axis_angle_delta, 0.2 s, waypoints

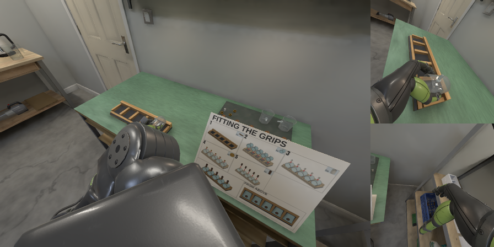R 505 -190 506, 0 0 -100, 100 0 0, 96, tips 15 -12 123, 21 106 124, 4 106 125, -13 107 122, -28 104 102. L 114 604 81, 77 45 -45, 55 -83 9, 52, tips 15 -14 125, 24 -79 125, 6 -83 126, -10 -43 56, -22 -42 51. Base. Head 66 46. Camera 52 74 615, 28 63 -72, 91 -41 0

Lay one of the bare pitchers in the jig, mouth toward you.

right position: 0.0 0.0 0.0
left position: 0.2 -0.1 -0.9; rotation: 0.41 -0.86 -0.32 0.3; gripper: 3.7; thumb: 0.3 -3.5 -0.9; index: -0.2 1.7 -0.3; middle: 0.0 2.0 -0.4; ring: 0.0 0.1 0.0; little: 0.0 0.0 0.0
base: 0.0 0.0 0.0
head: -0.1 0.0
